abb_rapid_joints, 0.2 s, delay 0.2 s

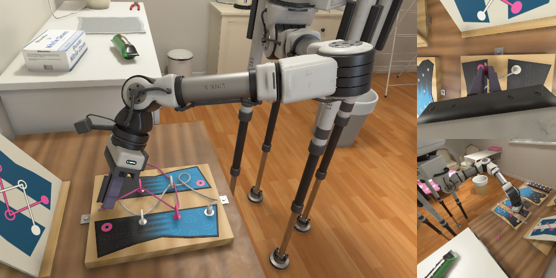R joints -49 100 100 106 112 64 -39, 840 -20 65, 50 3 -86, -37 -89 -25, 11. Torso joints 595. Base. Camera 1027 369 505, -64 -50 -58, -65 76 6
MoveAbsJ [-48.8,99.6,99.9,106.2,112.1,64.4,-39.3], vmax, fine, tool0;
g_MoveTo 10.6;
Set_torso [594.6];
Set_base [0.0,0.0,0.0];

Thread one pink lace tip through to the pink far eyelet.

MoveAbsJ [-39.8,105.2,103.2,96.2,99.5,74.2,-10.6], vmax, fine, tool0;
g_MoveTo 0.4;
Set_base [0.1,-0.1,0.0];
